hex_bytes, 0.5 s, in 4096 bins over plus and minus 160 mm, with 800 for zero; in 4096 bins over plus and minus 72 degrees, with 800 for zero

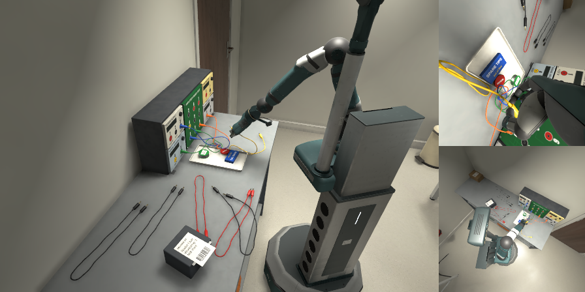R 78 744 1170, -26 67 69, -74 32 -59, 1, tips 17 34 106, 20 55 109, 7 45 63. Base. Camera 857, 0 58 81, 100 0 0

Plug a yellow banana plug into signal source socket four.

751E756F474A748617FFF800800800800800800800800800800800800
